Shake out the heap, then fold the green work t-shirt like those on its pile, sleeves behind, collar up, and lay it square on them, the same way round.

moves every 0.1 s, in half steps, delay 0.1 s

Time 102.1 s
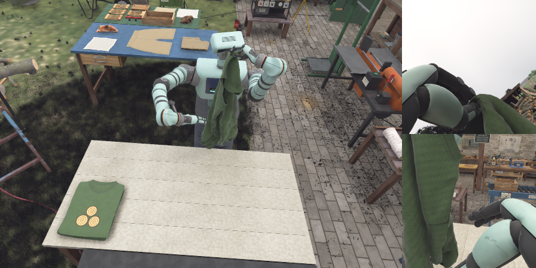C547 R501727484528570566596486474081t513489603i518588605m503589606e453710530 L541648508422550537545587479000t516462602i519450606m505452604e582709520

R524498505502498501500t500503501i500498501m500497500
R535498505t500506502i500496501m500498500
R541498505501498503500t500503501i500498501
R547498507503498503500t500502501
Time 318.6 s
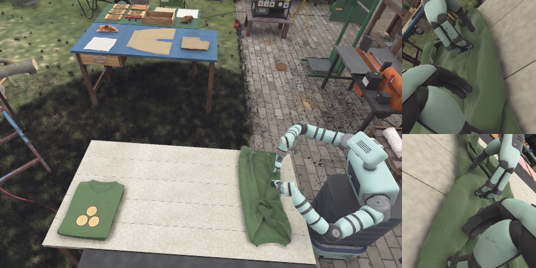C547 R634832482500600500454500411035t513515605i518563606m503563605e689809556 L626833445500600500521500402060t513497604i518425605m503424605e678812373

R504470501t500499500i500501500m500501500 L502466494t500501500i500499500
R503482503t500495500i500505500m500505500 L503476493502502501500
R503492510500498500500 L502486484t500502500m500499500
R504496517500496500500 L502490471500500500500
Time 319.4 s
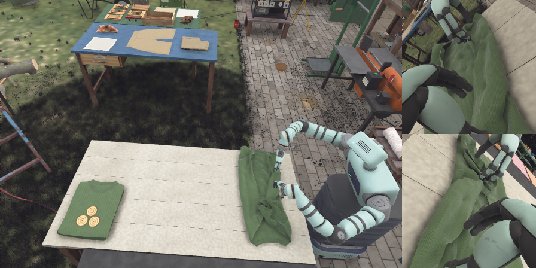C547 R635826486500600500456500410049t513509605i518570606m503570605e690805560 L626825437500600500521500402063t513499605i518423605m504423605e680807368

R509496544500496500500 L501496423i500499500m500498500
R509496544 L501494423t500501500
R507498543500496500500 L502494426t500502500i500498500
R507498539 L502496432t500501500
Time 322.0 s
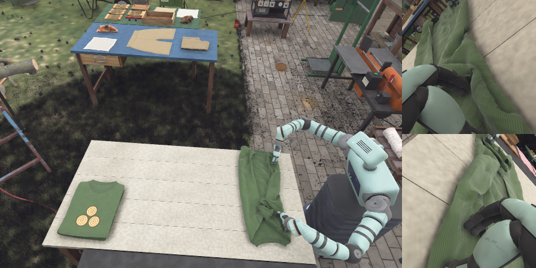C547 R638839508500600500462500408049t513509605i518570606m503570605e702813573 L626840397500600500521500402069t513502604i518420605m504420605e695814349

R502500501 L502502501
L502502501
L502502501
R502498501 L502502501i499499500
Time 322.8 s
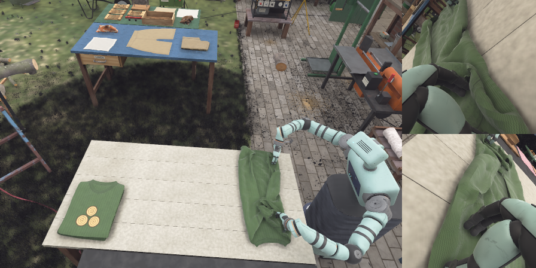C547 R638840508500600500462500408049t513509605i518570606m503570605e702814573 L626842397500600501521501402070t513502604i518419605m504420605e695815349

R503498499
hold
Lm499499500
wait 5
Li501500500
Lm501500500
Li500501500
R502490501 L503494499t500499500i500501500m500501500
R502480501500502500500 L503482499498498499500t500498500
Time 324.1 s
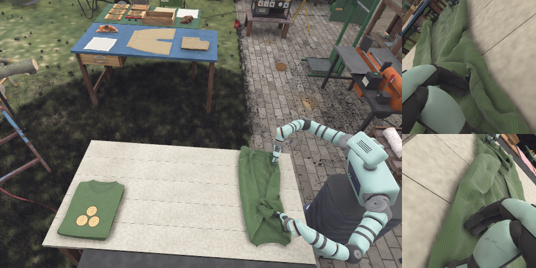C547 R638840508500600500462500408049t513509605i518570606m503570605e702814573 L626842397500600501521501402070t513502604i518419605m504419605e695815349

R504472501 L502468501t500495501i500503501m500502500
R504464501502502501500 L504456501500496500500t500488501i500508501m500504500
R504458500500504500500 L504450500500496500500t501478500i500514501m500508500
R504454500 L504448500500496500500t500503499i500497499m500501500
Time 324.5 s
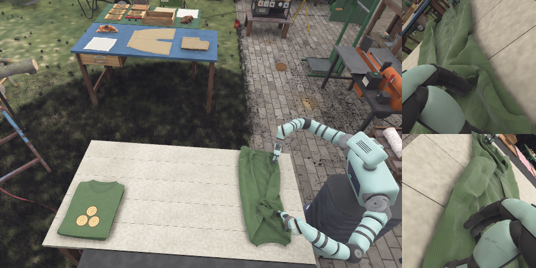C547 R638835508500600500461500408049t513509605i518570606m503570605e701811573 L626836397500600500523500403063t513497605i518422606m503421605e694811349

R502452501500504500500 L504446501500494500500t500506499i500498499m500501500
R502452501501506498500 L506446502498494499500t499508499i500497499m500501500
R501450498500508500500 L509448504500492500500t500502500m500502500
R498448493500512500500i500501500 L512448507499488502500i500501500m500501500
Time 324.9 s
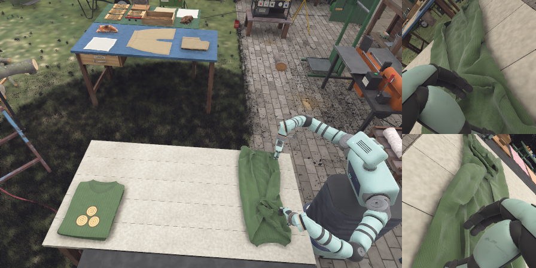C547 R638825508501600500458500409049t513509605i518570606m503570605e701805572 L627825397501600499527499404058t513496605i518425605m503424605e694805349

R494448487500516500500i500499500 L518448515499486502500t500498500i500501500m500501500
R490448481500516500500t500501500i500501500m500499500 L522450521500486500500t500493500i500504500m500502500
R486448475499516502500t500502500 L528450528500484500500t500499500i500502500
R482450470499516502500t500507499i500498499m500497499 L534452534502484501500t500494500i500505500m500503500
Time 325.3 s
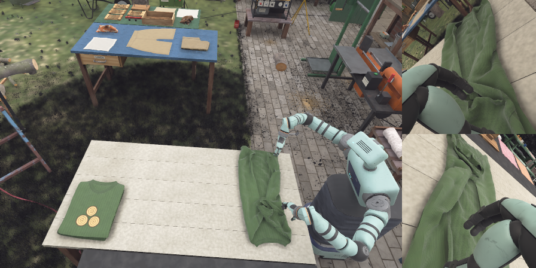C547 R637814506501600500448501414049t513508605i518570606m503570605e698798570 L630814400500600499536499407054t513493605i518427605m503426605e695800347

R479452464502516501500t500501500i500499500m500499500 L538454540503486499500t500501500i500501500m500501500
R477454459502516501500t500504500i500498500m500498500 L543458544501486498500t500498500i500502500m500501500
R476458457499514502500t500498500i500499500m500500501 L544462547500486500500t500501500
R474460456499514502500 L546466549500488500500t500498500i500502500m500501500
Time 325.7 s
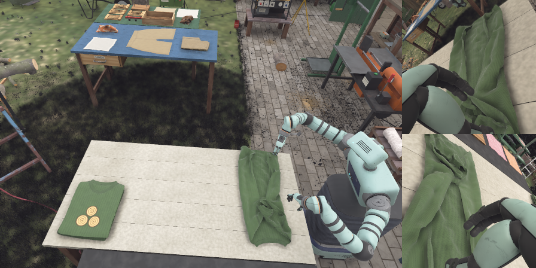C547 R632805499501600501439501421044t513512604i518569606m503568605e693791562 L636805407500600499546499411049t513491605i518430605m503428605e697794346

R474462456499512502500 L545470551500488500500t500501500i500501500
R474468456499512502500 L546474549502488501500t500498500i500502500m500501500
R475472459499512502500m500500499 L544478547503490499500t500491499i500506500m500504500
R478476462499510502500 L540482541501492498500t500499500i500501500m500503500
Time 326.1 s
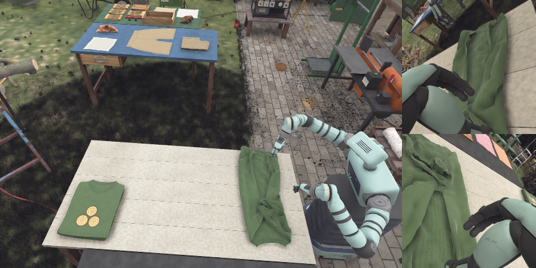C547 R625797488501600500431501428045t513511604i518568605m503568606e687785551 L647798419500600499555499417047t513490605i518431605m503429605e697789347

R482480468499508502500 L533486536500494500500
R486484475499506502500 L527490530502494501500
R490488486 L518492520
hold
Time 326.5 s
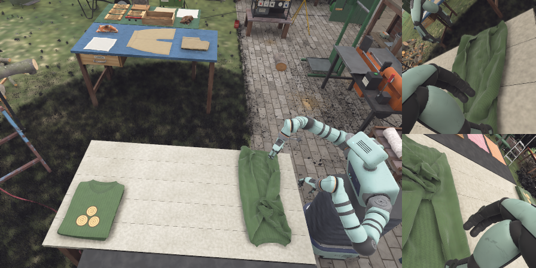C547 R620793480501600500426501432045t513511604i518568605m503568605e684782541 L654796427500600499560500420043t513488605i518433605m503432605e696785349

hold
R504498501
hold
hold
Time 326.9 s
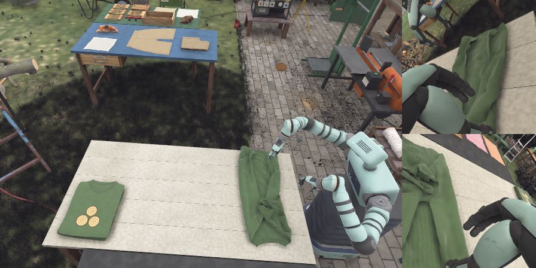C547 R620792479500600500426500433045t513511604i518568605m503568605e684781540 L655796428500600500560500420044t513489605i518433605m503432605e695785350

R506498502
hold
hold
hold
B501504500
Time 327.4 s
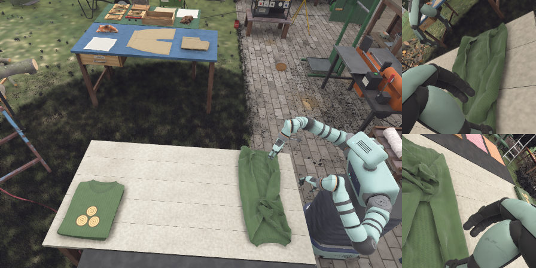C547 R620793480500600500426500433045t513511604i518568605m503568605e684781541 L655796428500600500560500420044t513489605i518433605m503432605e696785350

B503512500
B506523501
B510534501
B512543501
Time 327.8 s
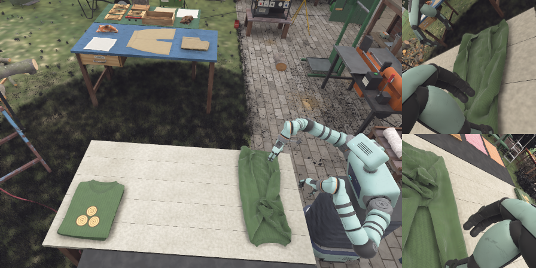C547 R619792476500600499426500432045t513511604i518568605m503568605e682781536 L654795424500600499561499420044t513489605i518433605m503432605e694785344

B514551501
R503496499 B515557502
B516560502
B517562502
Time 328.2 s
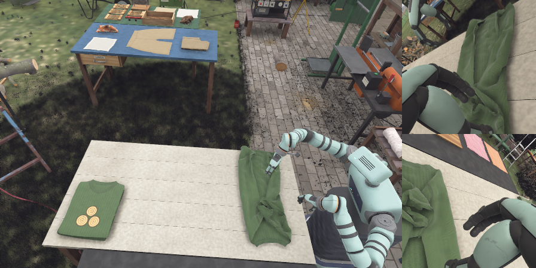C547 R610793449500600500427500432045t513511604i518568605m503568605e675781514 L645796397500600500561500421044t513489605i518433605m503432605e687785323

B517562501
B517559501
B515555502
B513549502
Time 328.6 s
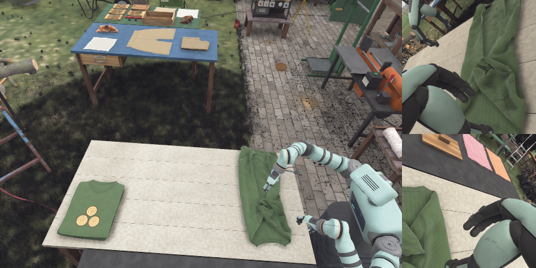C547 R601793421500600500427500432045t513511604i518568605m503568605e666781487 L637796370500600500561500421044t513489605i518433605m503432605e679785296

B511541501
B509531501
L503496508 B506521501
B503510500
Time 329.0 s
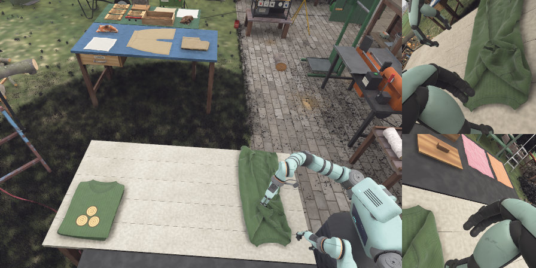C547 R596793404500600500427500432045t513511604i518568605m503568605e660781468 L632796353500600500562500421044t513489605i518433605m503432605e673785277

hold
hold
hold
hold
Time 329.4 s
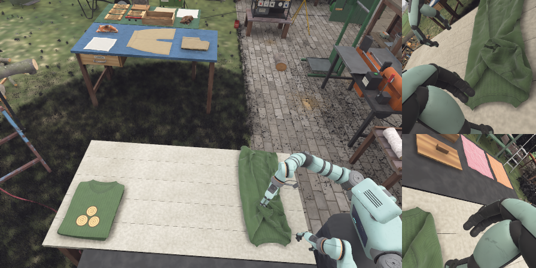C547 R596792404500600500427500432045t513511604i518568605m503568605e659781466 L631795353500600500561500421044t513489605i518433605m503432605e672785275

R496504488 L499504502
R491510484 L502508511500502500500
R489516479 L502512518
R486520474 L501514520500502500500
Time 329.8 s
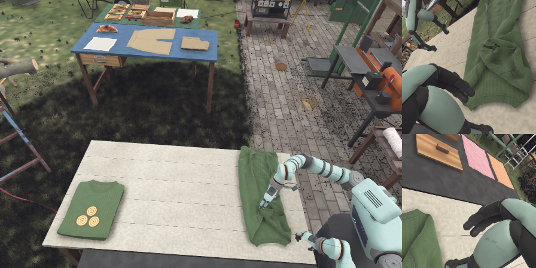C547 R594794401501600500427500432045t513511604i518568605m503568605e658782464 L631797354500600500561500421044t513489605i518433605m503432605e672786275

R484524468500498500500 L500520522500504500500
R481530465 L502524524
R482534463 L501530526500504500500
R482538463499498502500 L501534526i500499500
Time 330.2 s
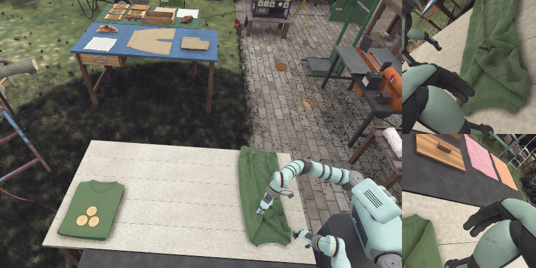C547 R589801393501600500428501431045t513511604i518568605m503568605e656785456 L631803359500600500559500419044t513489605i518433605m503432605e669788277

R482542463 L501536526502504501500
R484544464 L499540525
R486546465 L499544525500504500500
R487548467499498502500 L500546523500506500500t500501500
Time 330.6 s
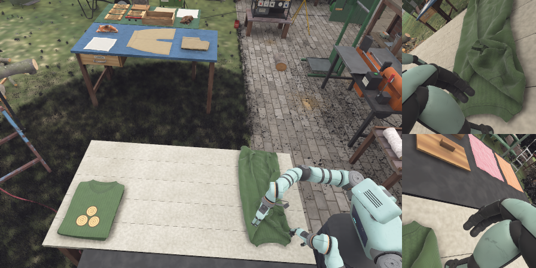C547 R585811385501600500428501430045t513511604i518568605m503568605e654789448 L630812364500600500557500418045t513489605i518432605m503432605e666793279

R490550470 L500546522
R493550474500498500500 L501546520500504500500
R496548477 L502546518
R497548480 L500546517499502502500
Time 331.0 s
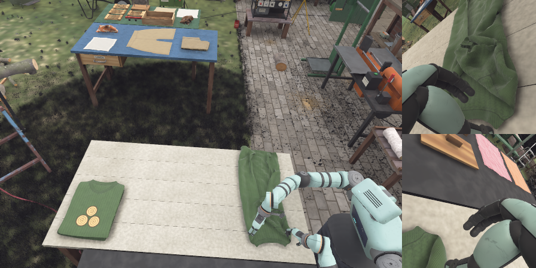C547 R582823378501600500429501429045t513511604i518568605m503568605e653795440 L630823368501600500554500416045t513490605i518432605m503432605e664800282

R499548485499500502500 L499546515
R500544487 L500544513
R502540490 L500540511
R503536493 L502536507
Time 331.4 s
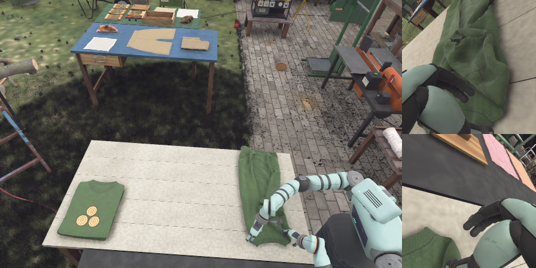C547 R581834374500600500430500429045t513511604i518568605m503568605e653800437 L629834371500600500553500415045t513490605i518432605m503432605e663806283

R504528495 L502530505
R503522497 L502522505
R504510500 L502510505
hold
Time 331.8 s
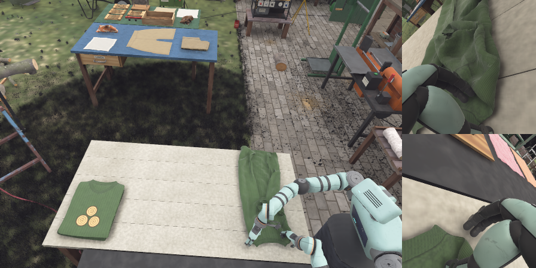C547 R581840373500600500429500429045t513511604i518568605m503568605e653804435 L629840372500600500554500416045t513490605i518432605m503432605e663811284

hold
L502496501
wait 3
L501498503
hold
R503496503
hold
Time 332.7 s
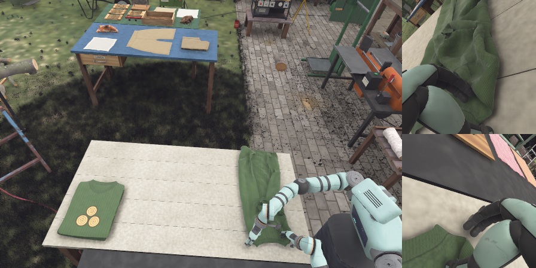C547 R581841373500600500429500429045t513511604i518568605m503568605e653804435 L629841372500600500553500415045t513490605i518432605m503432605e663812284

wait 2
R506498502 L502498501
L502500501
R503498503 L501500503
R503500503 L503500503
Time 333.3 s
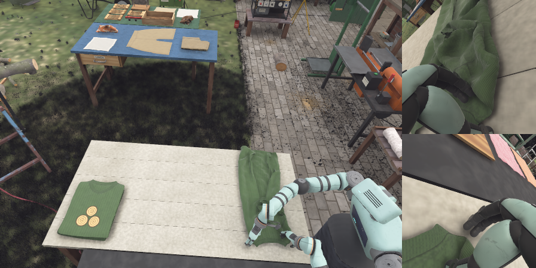C547 R581841373500600500429500429045t513511604i518568605m503568605e653805436 L629841372500600500553500415045t513490605i518432605m503432605e663812284

L504500501
L502500501
R506498502
Rt500502500i500499500 Lt500498500i500501500m500501500
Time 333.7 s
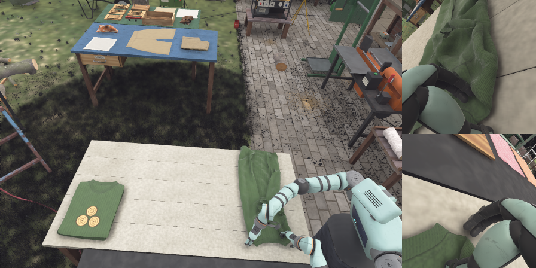C547 R580841373500600500429500429045t513511604i518568605m503568605e653805435 L629842372500600500553500415045t513490605i518432605m503432605e663812284

R504498501t500509499i500494499m500497500 L504500501t500490499i500506500m500503500
R504498501t500503500i500498500m500499500 Lt500498500i500502500m500501500
R504498501t500510499i500494499m500496500 L502500501t500489498i500508499m500505499
Rt500500501i500499500m500498500 Lt500501500i500502500m500502500
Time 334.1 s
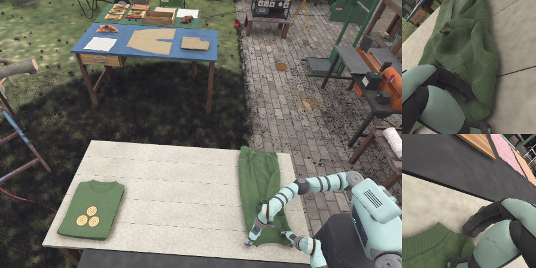C547 R581842373500600500429500429037t513515604i518565605m503567605e653805435 L629842372500600500553500415038t513484604i518435605m503433605e663812284

R506500502t500503500i500497500m500499500 Lt500496500i500503500
Rt501512498i500492499m500496499 Lt501489498i500508499m500504500
Rt501500500i500498500m500496500 L502500501t502477493i500516496m500508498
Rt501509498i500495499 Lt502475491i499518495m500510497
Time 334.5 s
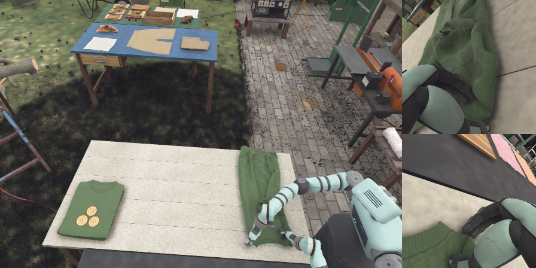C547 R581842373500600500429500429031t513519604i518561605m503564605e653805436 L629842372500600500553500415031t513480604i518438605m504436605e663813284

R501500503t501509498i500495499m500496500 L502500501t501487496i500511498m500507499
Rt500507499i500496500m500498500 Lt500500501i500501500
R504498501t500503500i500499500 Lt499505503i500499501m500501501
Rt499500501i500501501 L501500503t499506503i500498501m500501501
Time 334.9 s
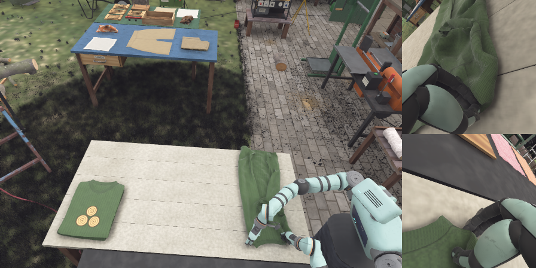C547 R581842373500600500429500429018t514527603i518555604m503560605e653805435 L629843372500600500553500415002t514462599i517451603m503444603e663813284

R504500501t499498501 Lt499506503
Ri500501501 L502500501t500505502i500497501
Rm500499500 Lt500504502m500500501
L502502501t500504501i500497501
Rt500496501i500501500 Lt500506501i500495501m500499501
Rt500494501i500502500m500500501 Lt500508501i500493502m500497501
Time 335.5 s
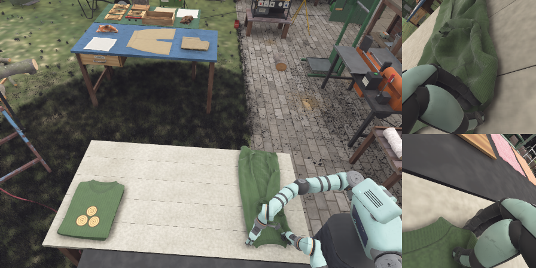C547 R581842373500600500429500429018t513527603i518556605m503559605e654805435 L629842372500600500553500415011t513471604i517449604m503445604e663813284

Rt500493501 L502500501t500507501i500493502
Rt500493501 Li501492501m500497501
R503500503t500493501 Li501492501m500497501
Rt500493501 Li501492501
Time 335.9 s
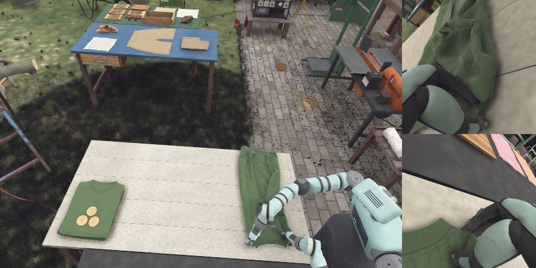C547 R581842373500600500429500429022t513524604i518558605m503559605e654805435 L629842372500600500553500415021t513478605i517446605m503443604e663813284

R503500503
Rt500500501i500499500m500499500 Lt500497500i500497501
Rt500510498i500494499m500496499 Lt500492498i500502500m500501500
Rt500501500i500499500m500499500 Lt500498500i500500501m500501501
Rt501511497i500493498m500495498 Lt500496499i500501500m500501500
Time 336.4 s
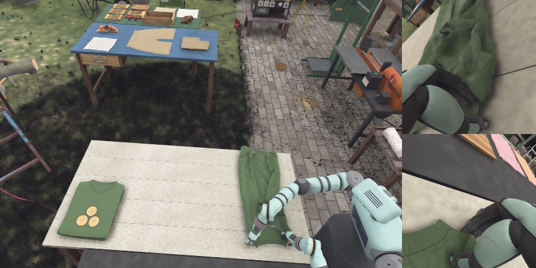C547 R581842373500600500429500429023t513522604i518557605m503558605e653805435 L629842372500600500553500415022t513477604i518443605m503442605e663813284

R502498501t502522492i499485495m500491497 Lt501488496i500507498m500504499
Rt504534483i499477490m501487495 Lt500500501i500503500m500504500
R504500501m501489496 L502500501t500494498i500505499m500502500
Rt502521489i499486494m500494498 Lt502485494i499511497m500506499
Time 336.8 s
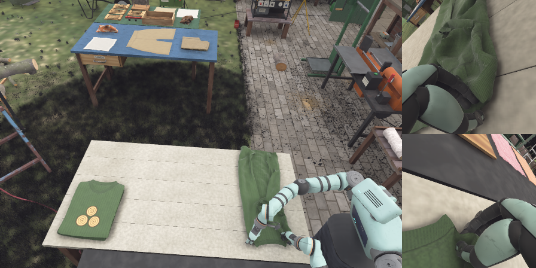C547 R581843373500600500429500429001t514535601i517548603m504549603e654805435 L629842372500600500553500415010t513469602i518448604m503445604e663813284

Rt501515493i498489496m500497499 Lt503474487i499517493m500509496
Rt500510496i499492498m500498500 Lt502482492i500512496m500508498
R504500501t501505499i502494499m500500501 L502500501t501489495i500508497m500504499
Rt500502500i501496500 L502502501t501494498i500506498m500499501
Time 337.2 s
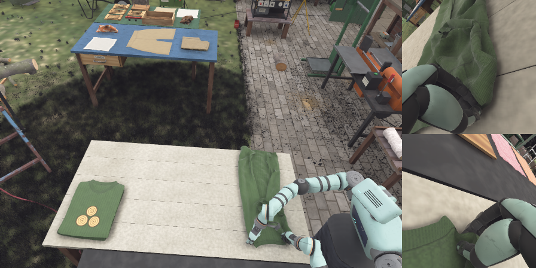C547 R581843373500600500429500429000t513536601i516548603m504547602e653806436 L629843372500600500553500415000t513463601i517452603m503451602e663813284

Rt500500501i500498500m500500501 Lt500497500i500504500m500498502
R503502503t499499501 Lt500500501i500502500m500497502
Ri500499500m500500501 Lt500499500i500503499m500499501
Rt499497501i501500500m500501500 L501502503t500499500i500503499
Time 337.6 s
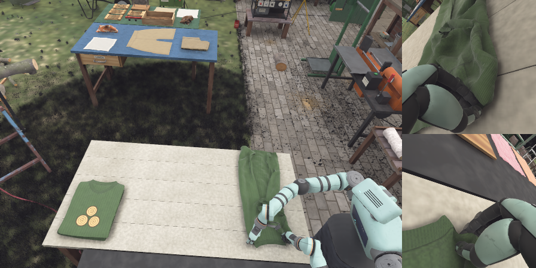C547 R581843373500600500429500429001t514535602i517548604m504548604e654806436 L629842372500600500554500416000t514464602i517452604m503451604e663813284

Rt499495502i501502501m500501501 Lt501493498i500507498m500502500
Rt500503499i500497499m500498499 Lt502485493i500512496m500504499
Rt501512496i499491497m500495498 Lt502480490i499515494m500506498
R502502501t501517493i499487495m500493497 Lt502482491i499514494
R502500501t503526486i499481491m500491496 Lt504472483i499521490m501507497
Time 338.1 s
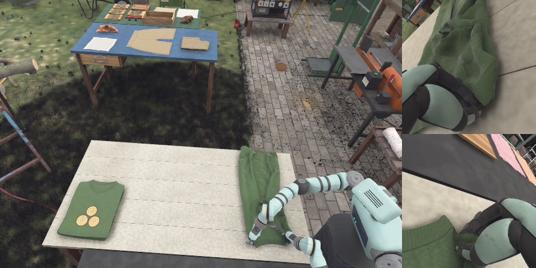C547 R581842373500600500429500429000t514535603i517548605m504547604e654806435 L629842372500600500553500415000t513463602i516452604m503455603e663813284

Rt505532479i499477487m500489494 Lt506469479i501524487m501508496
R503502503i499476487m501488494
R503502503t505533478i499475486 Lt505468478i499525486m500508496
hold
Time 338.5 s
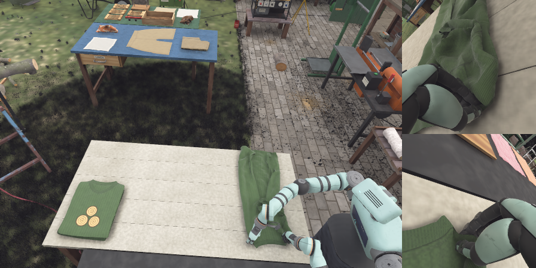C547 R581842373500600500429500429000t514536603i517548605m505546604e654806435 L629842372500600500554500416000t513463602i517452604m504457602e663813284

hold
R504500501 L502500501t505468478
Li498526486
hold
Lm501506497
L504502501t505467478
R504498501 L504500500m501507497
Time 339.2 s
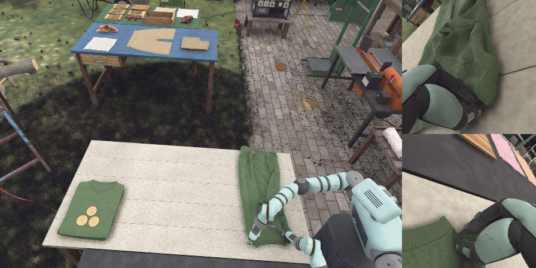C547 R581842373500600500429500429000t515536603i518548605m507546604e653806435 L629842372500600500554500416000t514463602i518453605m503458602e663813284

R503496497 L503496497
R502492494 L502492494
R504486491 L504488491t505467477i497527485
R504484489m497488494 L504486489
